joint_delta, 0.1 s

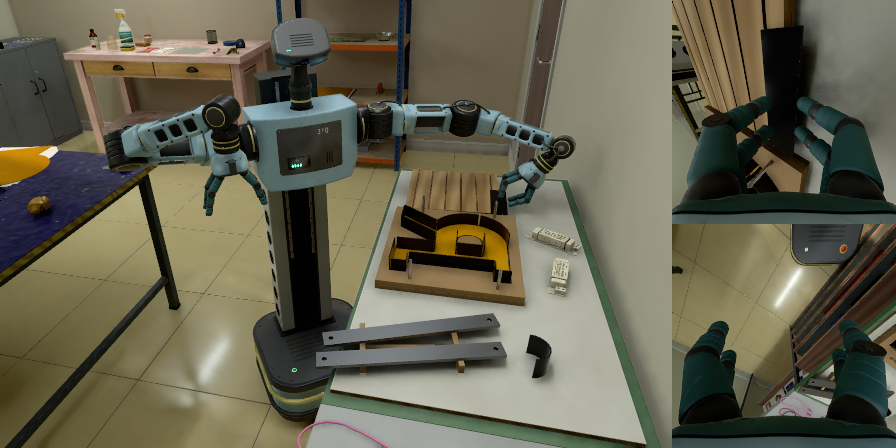R joints 126 73 -93 125 -62 110 146, 337 -269 247, 0 0 -100, 0 100 0, 112, tips 19 -66 131, 19 66 131, -19 66 131, -19 -66 131. L joints 88 80 -102 46 -67 115 20, 295 589 56, -34 -50 -79, 46 64 -61, 25, tips 19 21 131, 19 -20 131, -19 -21 131, -19 21 131. Torso joints 622. Base. Camera 1421 -416 794, -81 30 -50, 37 93 -3

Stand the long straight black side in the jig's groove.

R501498502497502502500500r500500500 L541417326368596509423501t500500501i500499500m500500500r500500501 T498 B500500500
